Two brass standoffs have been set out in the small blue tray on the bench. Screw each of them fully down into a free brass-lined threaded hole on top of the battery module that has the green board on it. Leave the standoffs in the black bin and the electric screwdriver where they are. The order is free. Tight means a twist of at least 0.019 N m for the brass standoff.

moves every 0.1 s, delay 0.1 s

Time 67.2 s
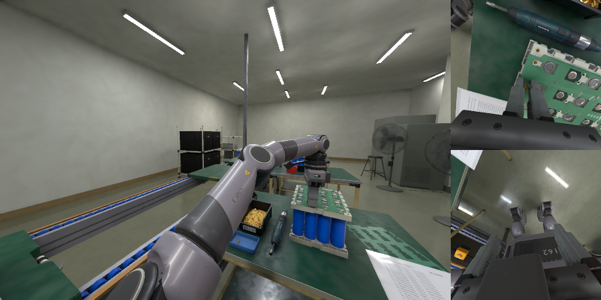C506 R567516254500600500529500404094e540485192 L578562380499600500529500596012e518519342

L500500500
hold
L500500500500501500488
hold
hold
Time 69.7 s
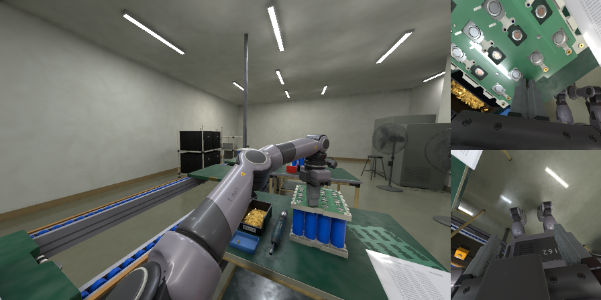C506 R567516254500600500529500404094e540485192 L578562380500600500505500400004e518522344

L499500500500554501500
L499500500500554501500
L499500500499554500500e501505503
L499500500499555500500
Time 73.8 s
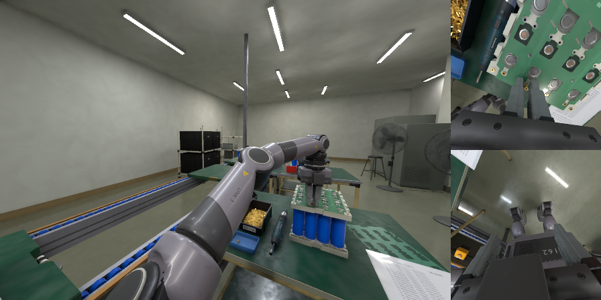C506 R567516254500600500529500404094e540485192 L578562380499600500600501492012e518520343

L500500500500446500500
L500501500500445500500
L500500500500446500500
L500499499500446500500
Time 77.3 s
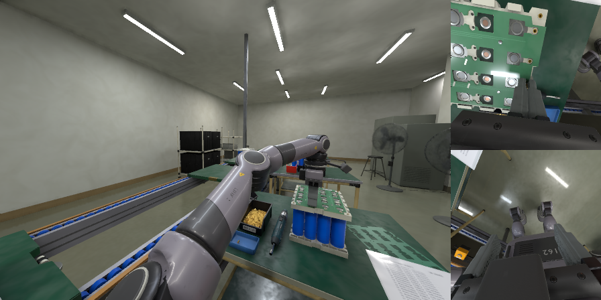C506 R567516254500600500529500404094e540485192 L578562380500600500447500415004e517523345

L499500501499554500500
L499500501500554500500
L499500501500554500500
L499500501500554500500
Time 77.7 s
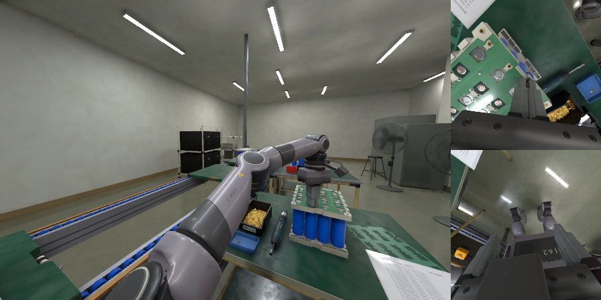C506 R567516254500600500529500404094e540485192 L578562380500600500401500489004e517523345

L499500501500554501500
L499500501500554500500e501504502
L499500501500542500500
L499500501500520500500
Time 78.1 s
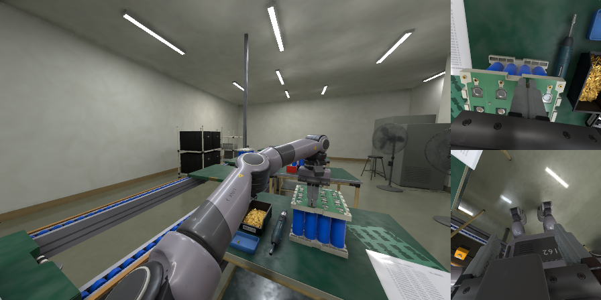C506 R567516254500600500529500404094e540485192 L578562380499600500417500556004e518524346

hold
hold
L499500501501500500510
L500500501501500500508
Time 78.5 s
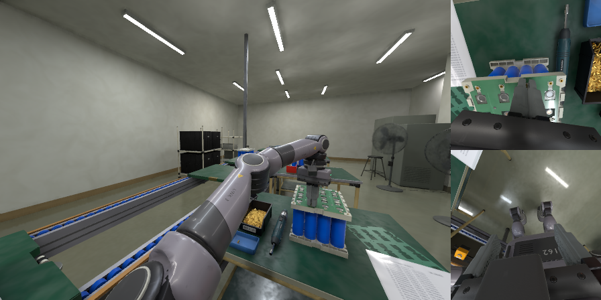C506 R567516254500600500529500404094e540485192 L578562380500600499429500570004e518525346

hold
hold
L500500500500496500500
L500500499500477500500
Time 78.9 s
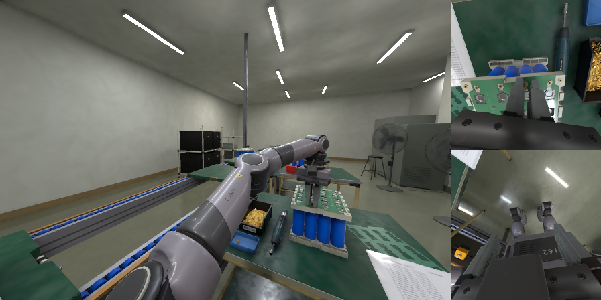C506 R567516254500600500529500404094e540485192 L578562380500600500429500571012e517525346

L500500499500457500500
L501500500500448500500
L501500500500447501500
L500500500500446501500
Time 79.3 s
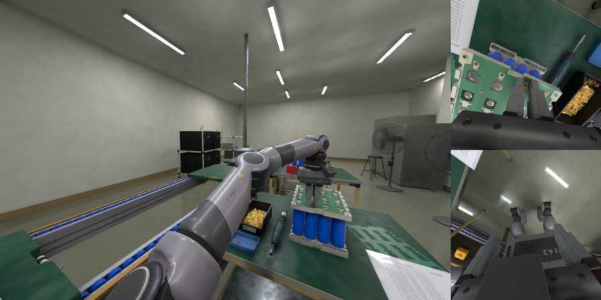C506 R567516254500600500529500404094e540485192 L578562380500600500401500516012e518524345

L500500500501446500500e498500501
L500499500501446500500
L500500500500445500500
L500500500500446500500
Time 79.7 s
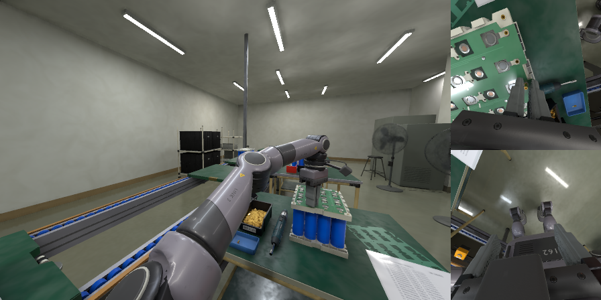C506 R567516254500600500529500404094e540485192 L578562380499600500420499440012e518523345

L500500500501446500500
L500500500501446500500
L500500500500446500500e499500500
L500500500500446500500
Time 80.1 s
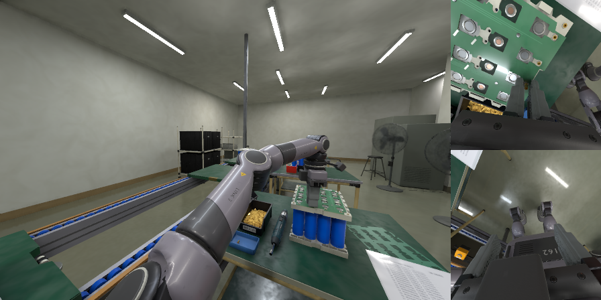C506 R567516254500600500529500404094e540485192 L578562380499600500488500401012e518522344

L500500500501446500500
L500499500501446500500
L500500500500446500500
L500500500500446500500e501501500
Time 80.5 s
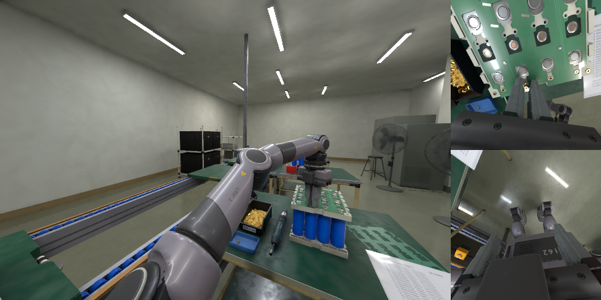C506 R567516254500600500529500404094e540485192 L578562380500600500563500423012e518521344

L500500500500446500500
L499500500500445500500
L500500500500445500500
L500500500501446501500
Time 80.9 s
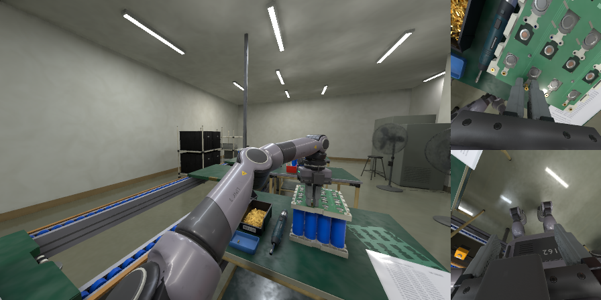C506 R567516254500600500529500404094e540485192 L578562380500600500598500482012e518521344

L500500500501446501500
L501500500500446500500
L500500500500446500500
L500500500500446500500e499500501
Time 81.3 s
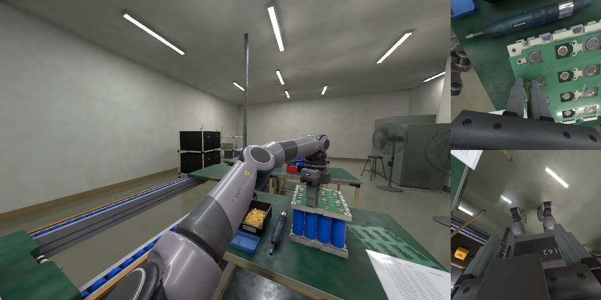C506 R567516254500600500529500404094e540485192 L578562380499600500575501567012e519520343

L500500500501450500500
L499500500500468500500
L500500500500488500500
hold
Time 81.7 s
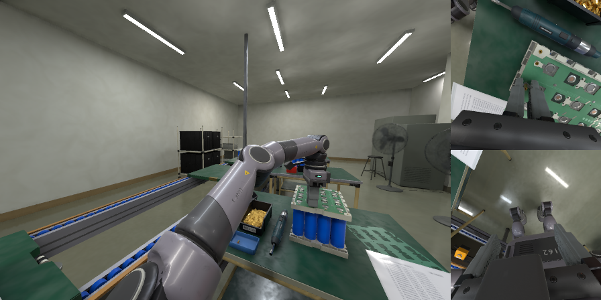C506 R567516254500600500529500404094e540485192 L578562380500600500525500597012e518519343

hold
L500500500500500500488
hold
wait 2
L500500500
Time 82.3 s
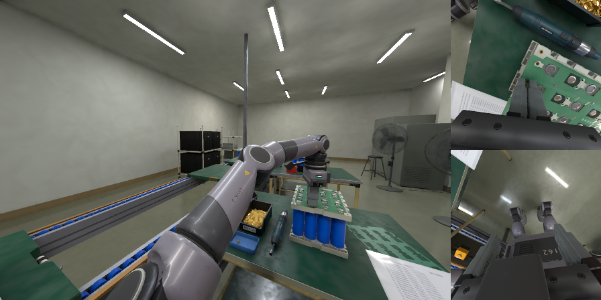C506 R567516254500600500529500404094e540485192 L578562380499600500525500597006e518519343

hold
L500500500500504500500
L500500500500523500500
L500500500500543500500
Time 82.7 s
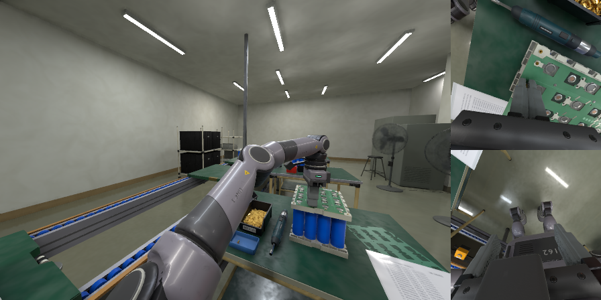C506 R567516254500600500529500404094e540485192 L578562380499600500531500595004e518519343

L500500500499552500500
L500500500499554500500
L500500500500554500500
L500500500500554500500
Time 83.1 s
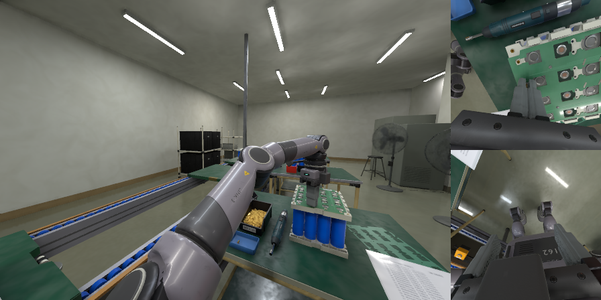C506 R567516254500600500529500404094e540485192 L578562380500600500588501547004e518520343

L500500500500554500500e499504503
L500500500500555500500
L499500500499555500500
L499500500499554500500
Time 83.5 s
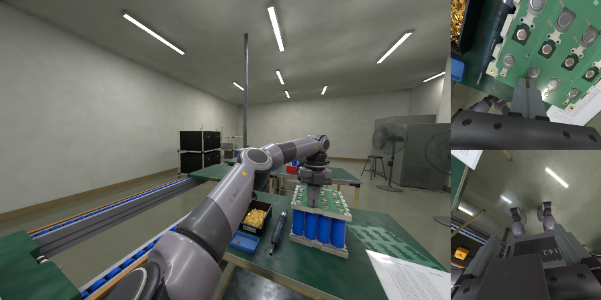C506 R567516254500600500529500404094e540485191 L578562380500600500595500468004e518521344

L499500500500554500500
L499500500500554500500
L499500500500554500500
L499500500500554500500e500504503
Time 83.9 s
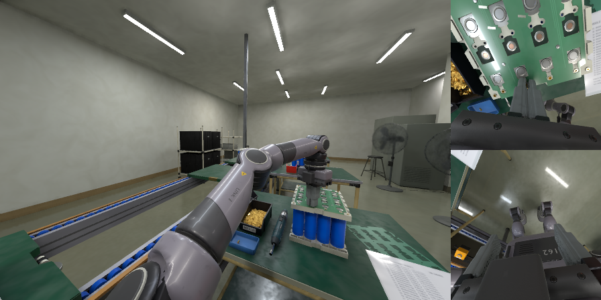C506 R567516254500600500529500404094e540485192 L578562380500600500552500415004e518521344

L499500500500555500500
L499500500499554501500
L499500500499554501500
L499500500500554500500
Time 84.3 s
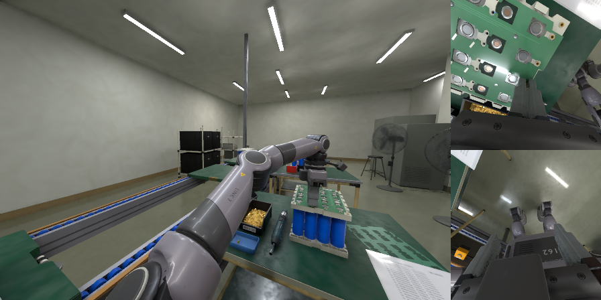C506 R567516254500600500529500404094e540485192 L578562380499600500465499406004e518523345

L499500500500554500500
L499500501499554500500
L499500501499555500500e500504502
L499500501500554500500
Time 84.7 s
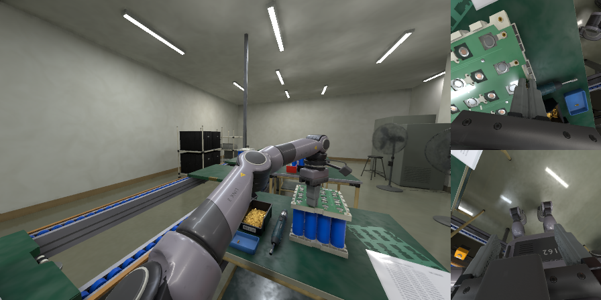C506 R567516254500600500529500404094e540485192 L578562380499600499408499461004e518523345

L499500501500554500500
L499500501500554500500
L499500501500554500500
L499500501500551500500
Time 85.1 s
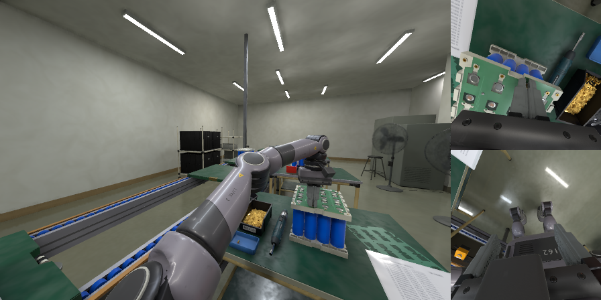C506 R567516254500600500529500404094e540485192 L578562380500600500405500530004e517524346

L499500501500532500500
L500500501500512500500
hold
hold
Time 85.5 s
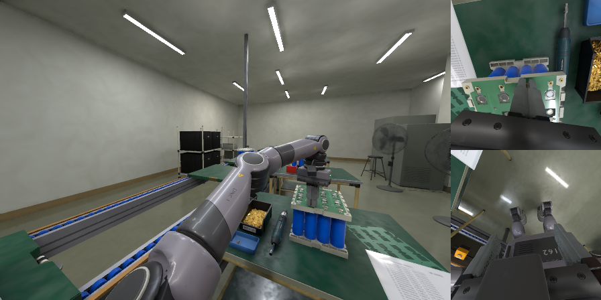C506 R567516254500600500529500404094e540485192 L578562380500600500430500572004e517524346

L500500501500499501510
L500500501500499500508
Le499503502
hold
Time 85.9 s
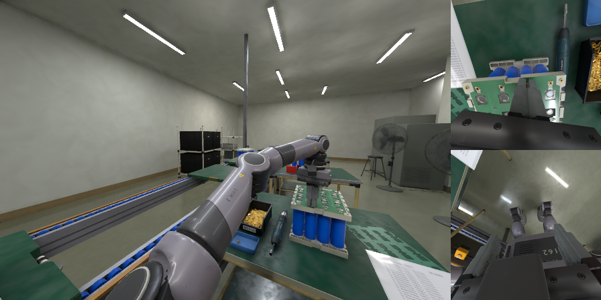C506 R567516254500600500529500404094e540485192 L578562380499600499430500571004e518524345

hold
hold
hold
L500500500
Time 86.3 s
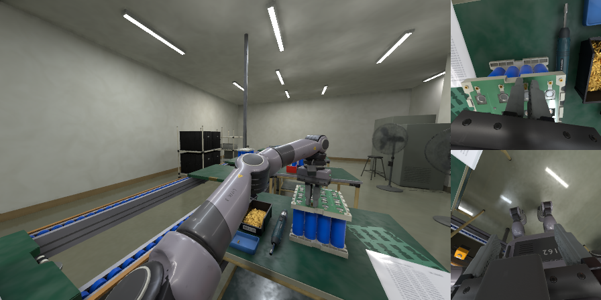C506 R567516254500600500529500404094e540485192 L578562380500600499430500571012e518525346

L500500499500496501500
L500500499501478501500
L500500499501458500500
L500499500500448500500
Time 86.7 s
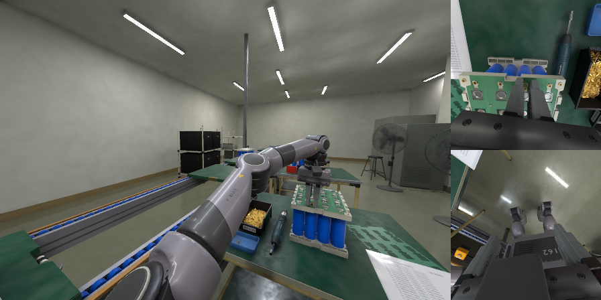C506 R567516254500600500529500404094e540485192 L578562380499600500416499554012e518524345

L500499501500446500500
L501500500501446500500
L500500500501446500500e498500501
L500500500500445500500
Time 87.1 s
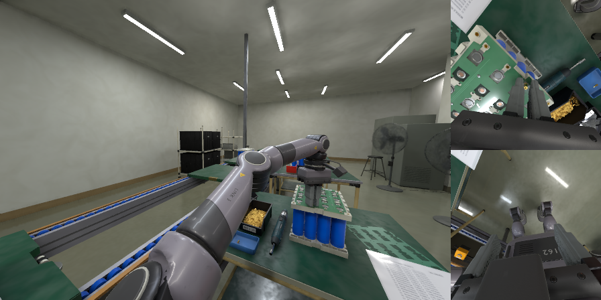C506 R567516254500600500529500404094e540485192 L578562380499600500401499487012e518523345

L500501500500446500500
L500500500501446500500
L500500500501446500500
L500500500500446500500
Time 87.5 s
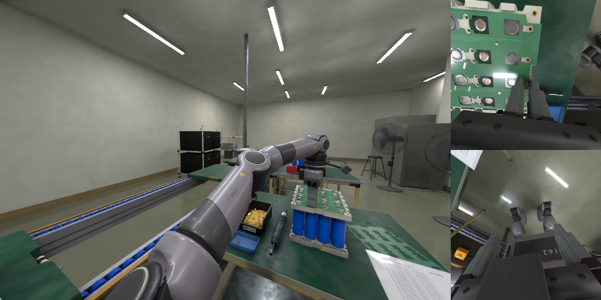C506 R567516254500600500529500404094e540485192 L578562380499600500449500414012e518523345

L500500500500446500500e500500500
L500499500501446500500
L500500500501445500500
L501500500501446500500
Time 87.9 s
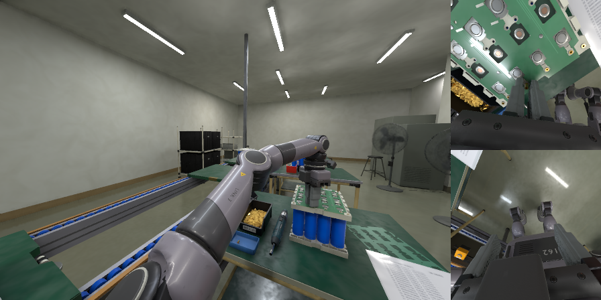C506 R567516254500600500529500404094e540485192 L578562380499600500527500404012e518522344

L500500499500446500500
L500500500500446500500e500500500
L500500500500446500500
L500500500500446500500
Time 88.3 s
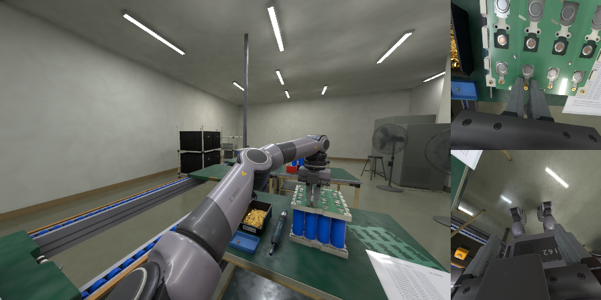C506 R567516254500600500529500404094e540485192 L578562380500600500588500452012e518521344

L500500500501446500500
L500500500501445500500
L500500500500445500500
L500500500500446500500e502501500
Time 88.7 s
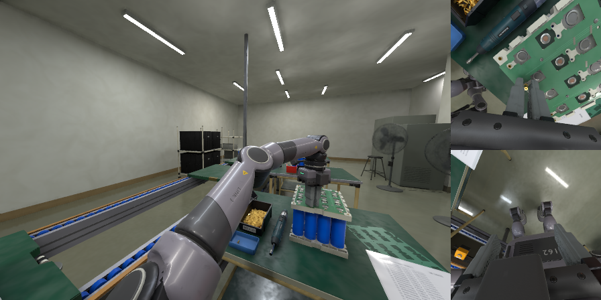C506 R567516254500600500529500404094e540485192 L578562380500600500595500531012e518520343

L500500500500446500500
L500500500500446500500
L500499500500450500500
L500500500500468500500
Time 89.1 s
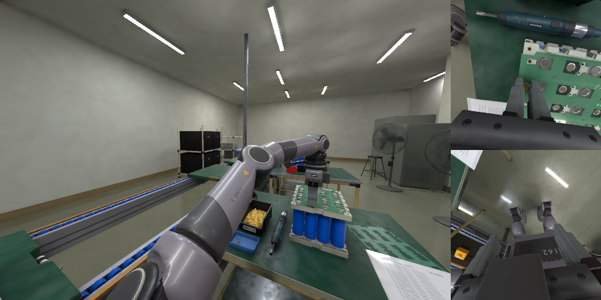C506 R567516254500600500529500404094e540485192 L578562380500600500553500585012e518520343

L500500500500488500500
hold
hold
L500500500500500500488
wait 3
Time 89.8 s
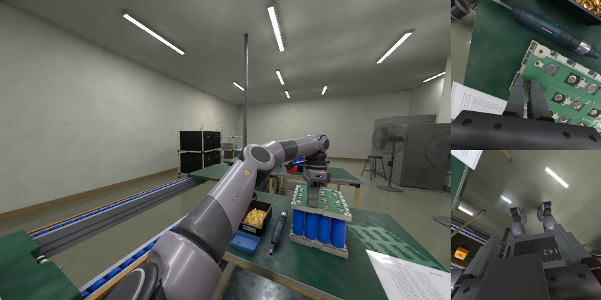C506 R567516254500600500529500404094e540485192 L578562380500600500526500597012e518519342

hold
hold
L500500500500504500500
L500500500500523500500
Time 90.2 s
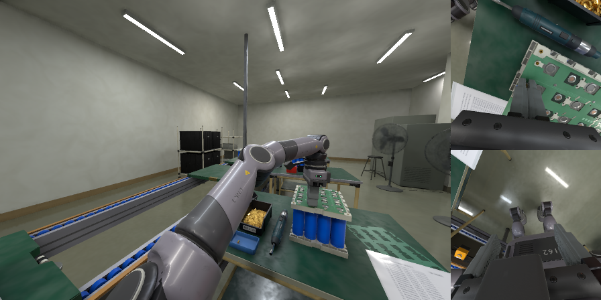C506 R567516254500600500529500404094e540485192 L578562380500600500526500597004e518519342

L500500500500542500500
L500500500500552500500
L500500500499554500500
L500500500499554500500e500505503
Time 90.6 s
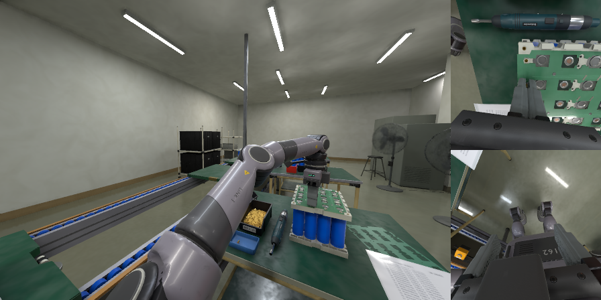C506 R567516254500600500529500404094e540485192 L578562380500600500571500570004e518519343

L500500500500554500500
L500500500500554500500
L500500500500554500500
L499500500500554500500
